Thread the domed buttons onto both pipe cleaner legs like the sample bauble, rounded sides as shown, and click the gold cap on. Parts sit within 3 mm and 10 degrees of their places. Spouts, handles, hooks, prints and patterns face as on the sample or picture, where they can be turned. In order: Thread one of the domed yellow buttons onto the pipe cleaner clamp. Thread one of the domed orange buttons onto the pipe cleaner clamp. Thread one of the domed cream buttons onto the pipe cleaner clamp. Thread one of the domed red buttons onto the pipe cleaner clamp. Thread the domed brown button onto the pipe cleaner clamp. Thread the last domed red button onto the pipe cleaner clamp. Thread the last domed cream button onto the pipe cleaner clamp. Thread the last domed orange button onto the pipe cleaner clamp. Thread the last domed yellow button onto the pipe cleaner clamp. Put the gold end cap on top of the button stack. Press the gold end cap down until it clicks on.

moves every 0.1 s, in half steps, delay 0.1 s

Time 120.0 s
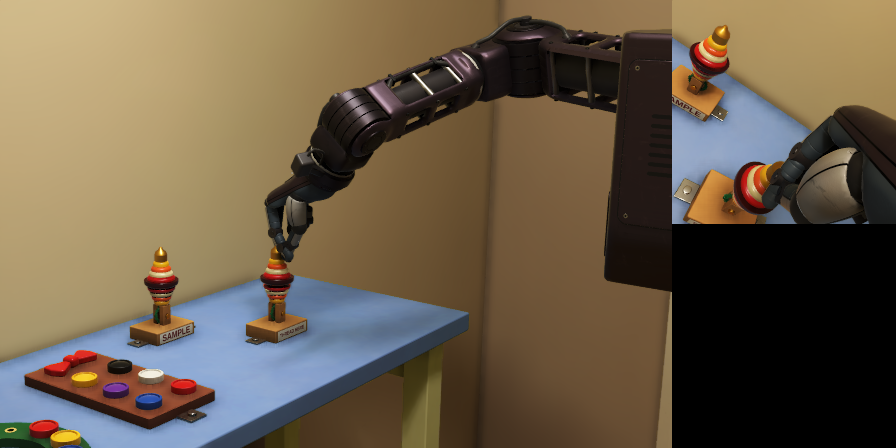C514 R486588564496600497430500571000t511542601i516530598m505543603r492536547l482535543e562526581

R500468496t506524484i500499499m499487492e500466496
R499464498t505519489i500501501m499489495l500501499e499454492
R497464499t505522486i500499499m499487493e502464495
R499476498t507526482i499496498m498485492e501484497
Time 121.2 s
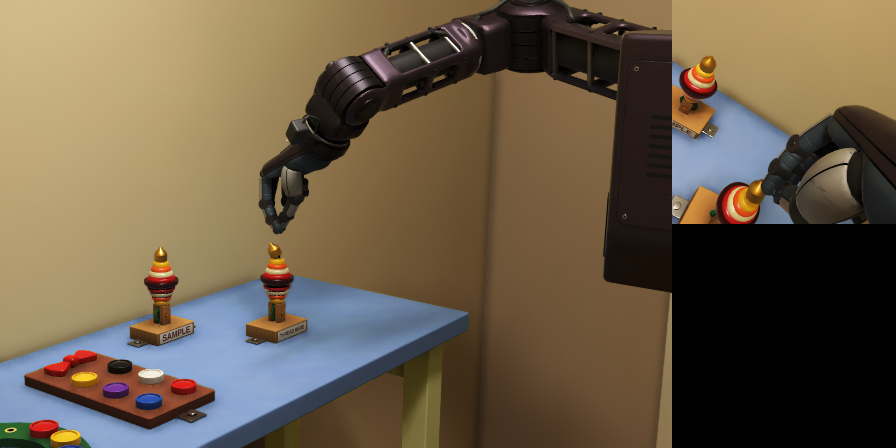C514 R484579565496600496430500571002t511536601i521546604m505554605r492535551l482534545e562519580

R498522501i501511501m499506501r500500502
R502522499i499506500l500500501
R501520497t501498500l500500501
R501516497r500500501l500500501
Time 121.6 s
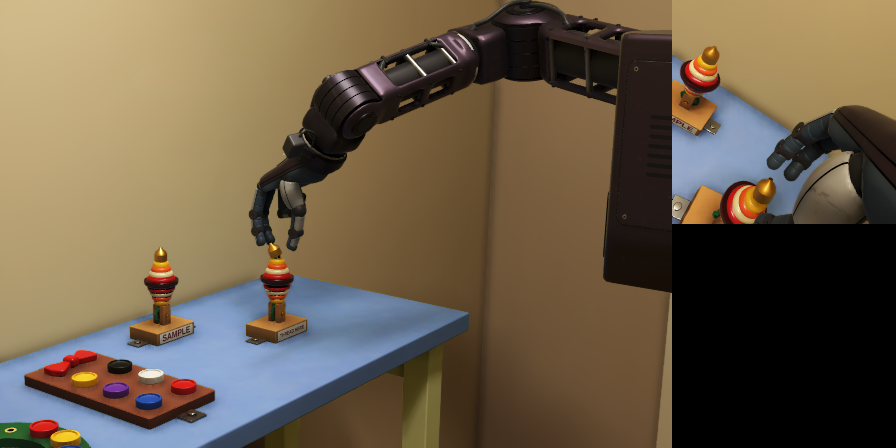C514 R483584565496600496430500571034t511517604i522562606m504564606r492535554l482533548e561522580

R501512497i499501500l500500501
R501506497t501500501m501499499l501500501
Rr500499501l501500501
Ri499500499
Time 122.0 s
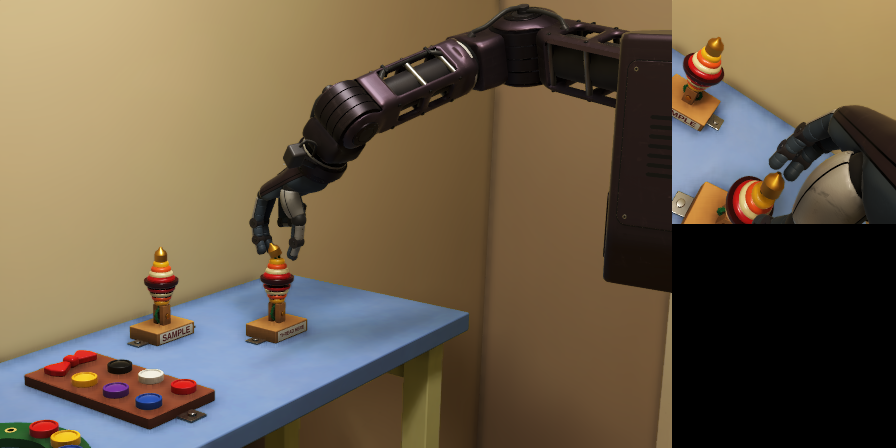C514 R483586565496600496430500571034t512516604i521562606m505563605r492534555l482533549e560523580

Rl500500501
Rt501502500i499497500m500497500
R499498498t501505500i500496500m500495500
Ri500496500m500495500
Rt500505500i500495500m500495500
Rt500504500i500496500m500495500
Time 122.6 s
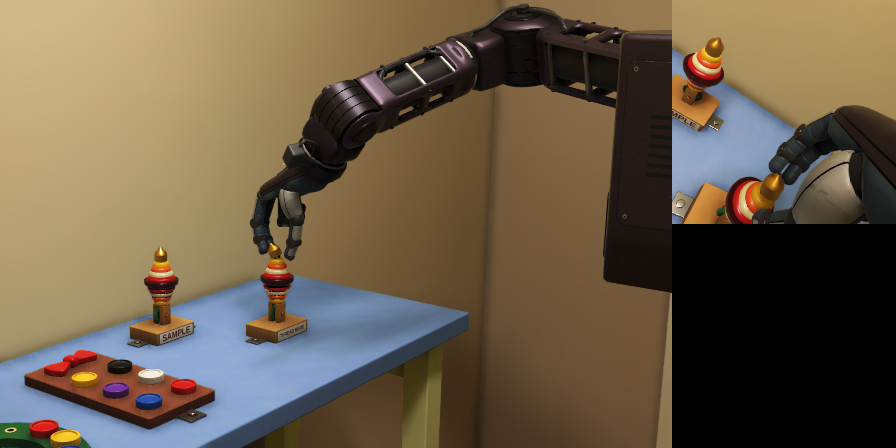C514 R483586565496600496430500571026t513520605i520559605m505558605r492534555l482533550e560523580

Rt500504500i500496500m500495500
Rt500504500i500495500m500495500
Rt500504500m500495500
Rt500505500i500495500m500495500
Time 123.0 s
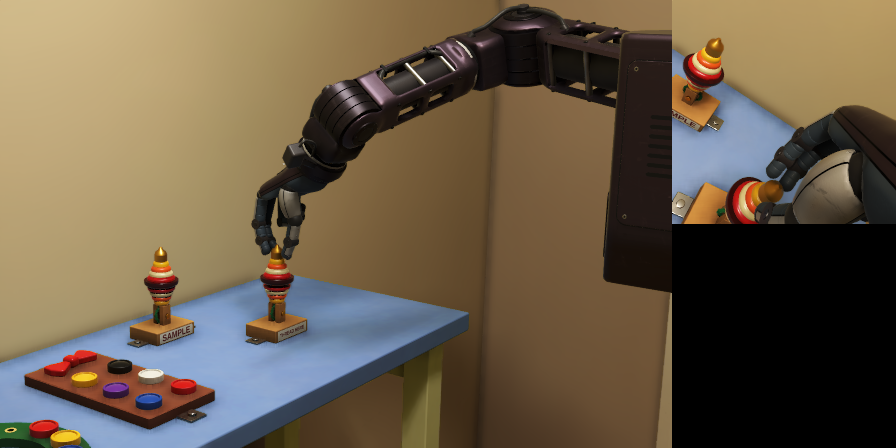C514 R483586565496600496430500571016t513525605i520553605m505552605r492534555l482533550e560523580

Rt500505500i500495500m500495500
Rt500502499i500499499m500499499
Rt500506498i499498499m500497498r500500499l500500499
Rt500507498r500500497l500500498
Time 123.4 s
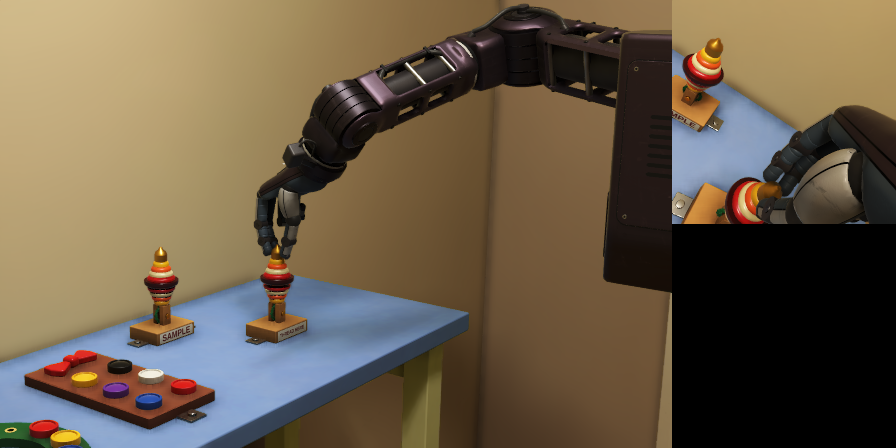C514 R483586565496600496430500571010t513527605i520550606m505549606r492534555l482533550e560523580

Ri499497499
Rm500496499r500500498l501500498
Rr500500498l501500498
hold
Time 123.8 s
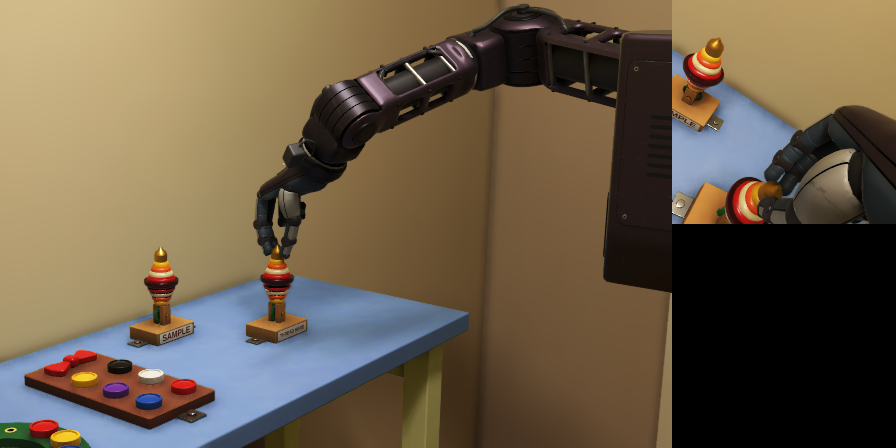C514 R483586565496600496430500571010t513528605i520550605m506549606r492534553l482533548e560523580

hold
R501494497r500501499l500501499
R501488497
R499480496
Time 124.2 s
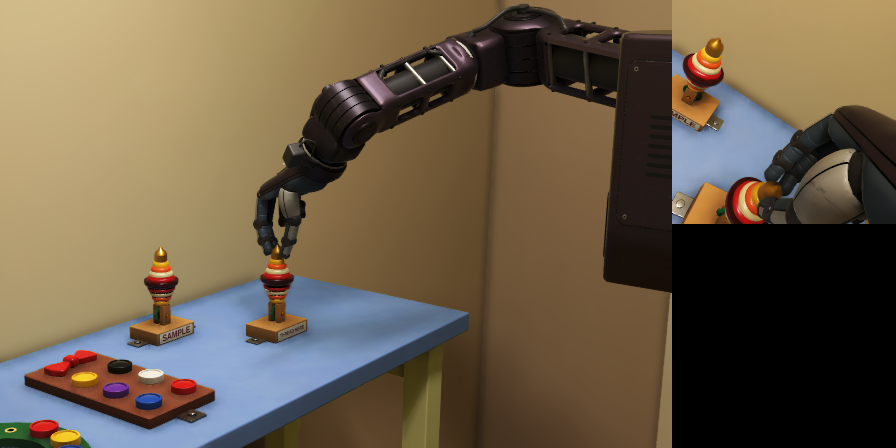C514 R483586565496600496430500571010t513528605i520550605m506549606r492534551l482533546e560523580

R499476496
R501482497
hold
hold
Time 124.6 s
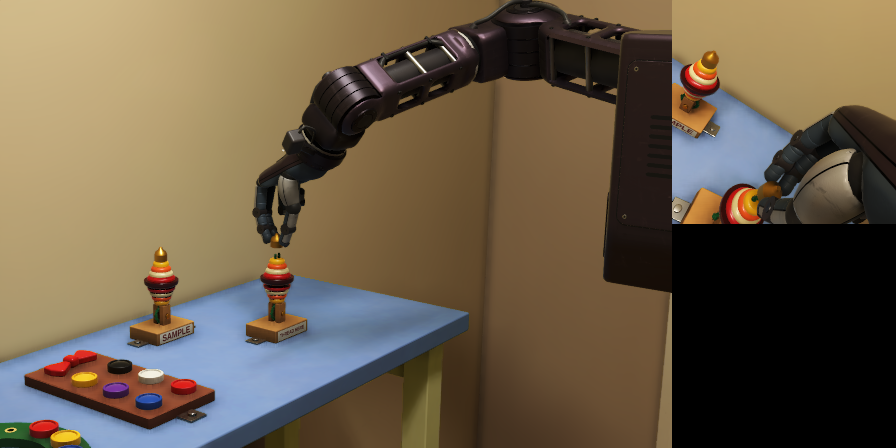C514 R483582565496600496430500571010t513528605i520550605m506549606r492534550l482534546e561521580

hold
R499506498
R499512498
R499514498
R501512497e497502499
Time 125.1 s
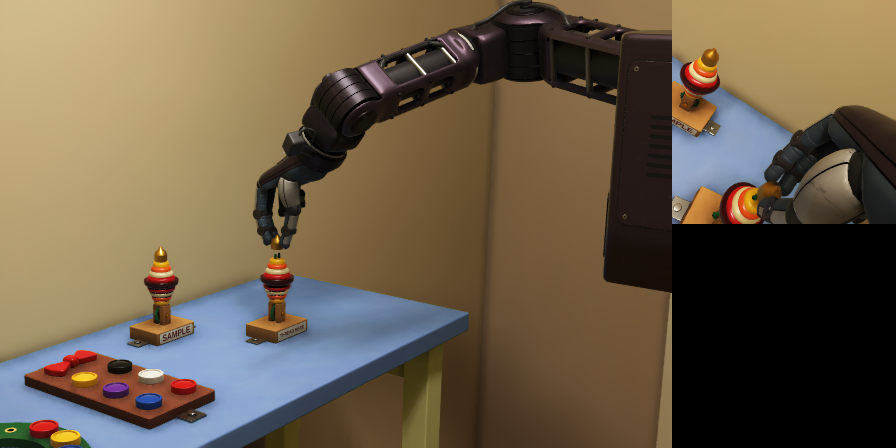C514 R483583565496600496430500571010t513528605i520550605m506549606r492534550l482534546e561522580

R501510497e497496497
R501508497e497502499
R501508497
R501506497
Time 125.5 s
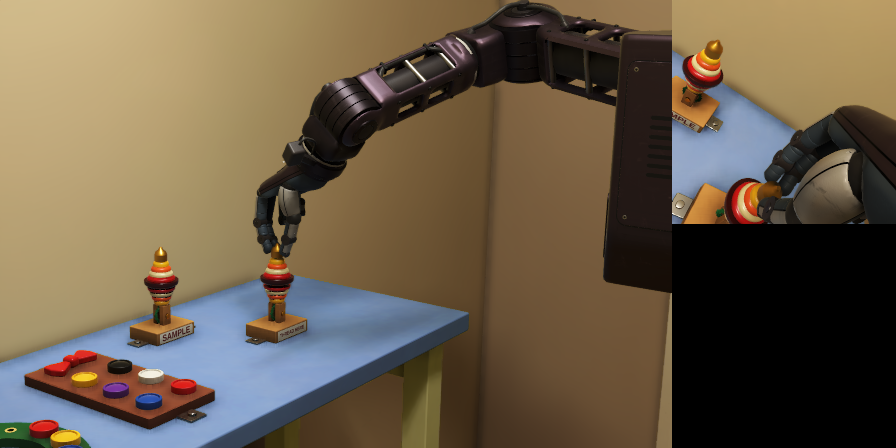C514 R483586565496600496430500571010t513528605i520550605m506549606r492534550l482534546e560522579

R499504498
hold
hold
R501502497t502507498m499496498r500501499l500500499
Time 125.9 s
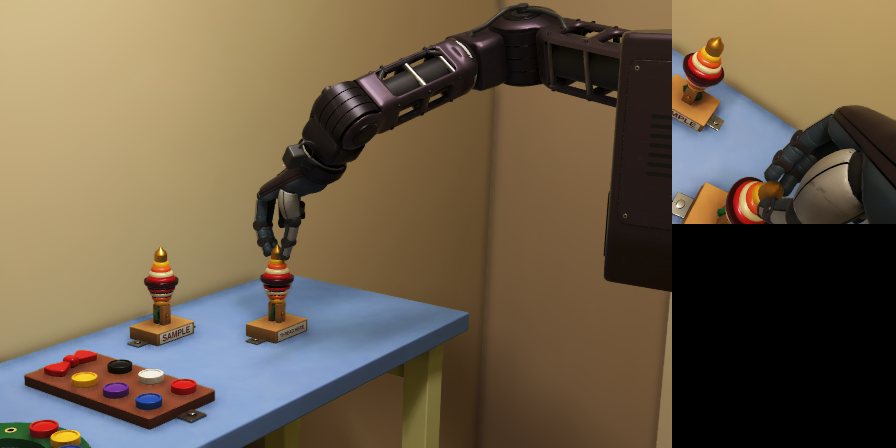C514 R483586565496600496430500571009t513527605i520550605m506548606r492534550l482534546e560523579

Rt501505499i500498500m499497499
R501498497t500502500i500499500m500499500r499500500l501500500
R501496497t499499500i500501500m501501500r500499501l500500501
R499490498t499497500i500503500m501504500
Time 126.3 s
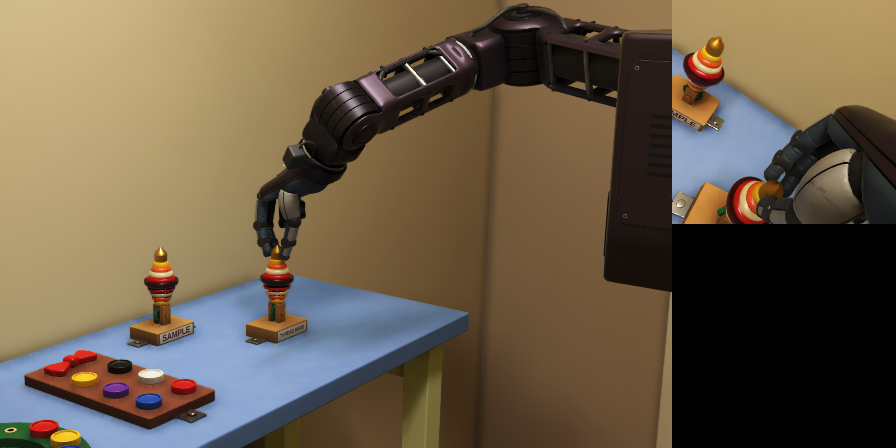C514 R483586565496600496430500571010t513527605i520551606m505549606r492535550l482534545e560523579

R499482498t500495500i500505500m500505500
R501474497t500485500i500516500m500518499r500500502l500500501
R501470497t500475500i500526500m500523500r500499502l501499502
R501480497t500469498i500528499m500529500r500499503l500499503
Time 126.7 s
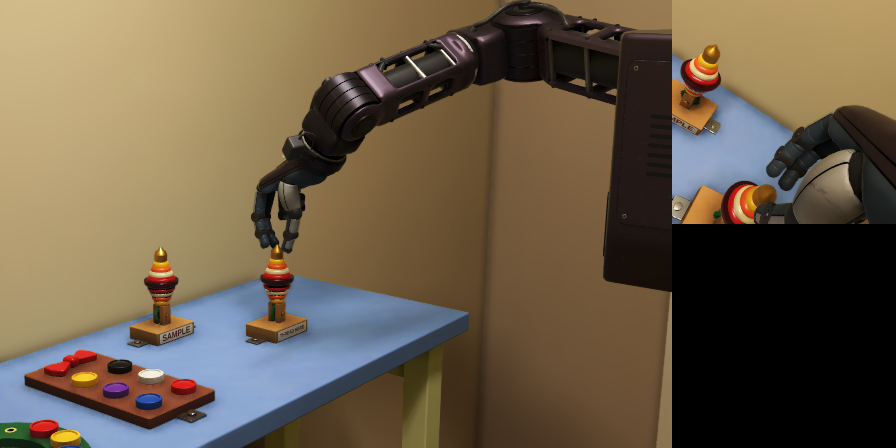C514 R483582565496600496430500571033t513517605i520563606m506562606r492534552l482534546e561520579

R501492497m500524499r500500502l500499502
Rr500500502
R499498498i500505499l500500501
Ri500502500m499501500
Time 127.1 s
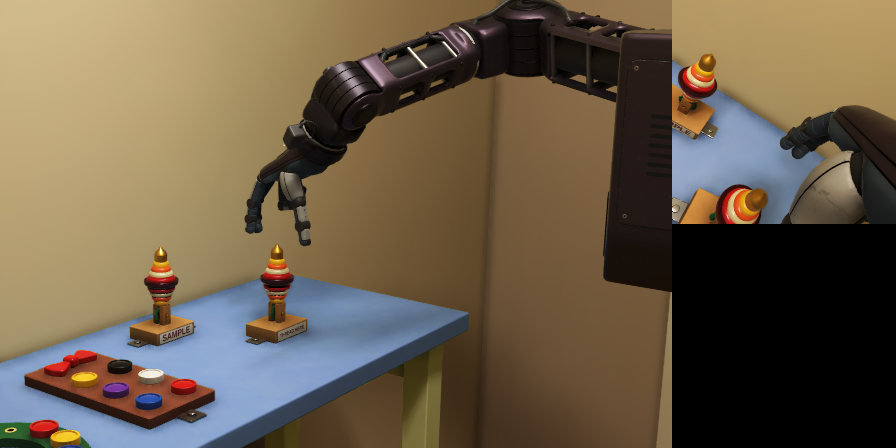C514 R483581565496600496430500571081t513490603i520586605m506589605r492534554l482533549e561520579

Rt508504501i500504499m499502500r500500501
Rt534525500i501512495m499510499r500498510l501500504
Rt549551487i502524485m499521495r497516537l499503520
Rt538571470i502527479m499528488r494557542l490529537
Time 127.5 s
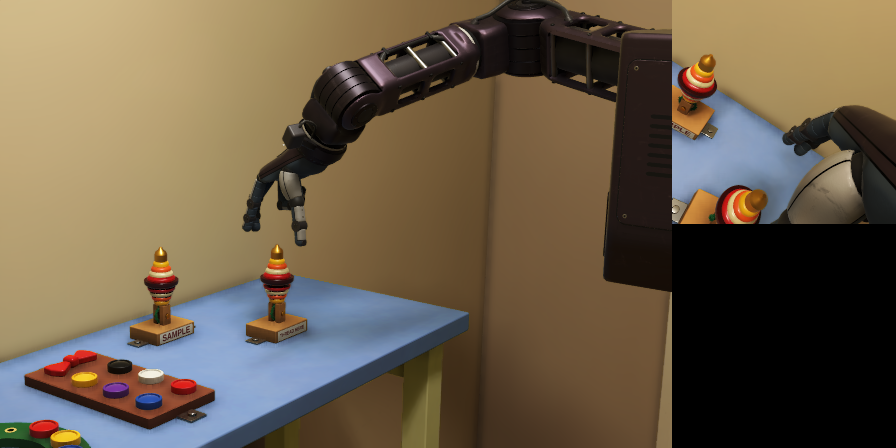C514 R483581565496600496430500571081t526496605i520593603m505593605r492532558l482533550e561520579

Rt502572461i501518484m499523487r493584516l485564522
Rt485548472m499516487r496569489l485564499
Ri500503496
Rt493508494i500502498m500505495r500511490
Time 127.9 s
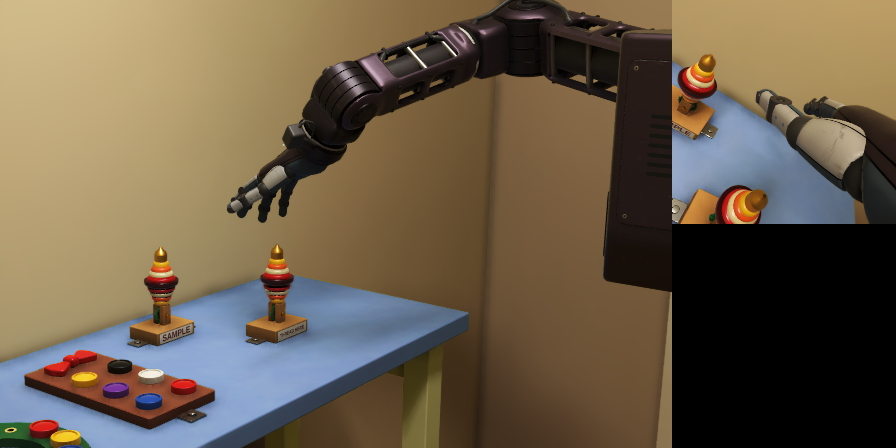C514 R483581565496600496430500571031t557578568i522619583m504624591r485610592l468590583e561520579

Rt494504498l500504496
R497502497506500504500
R495508498512500510500
R491518499518500514500
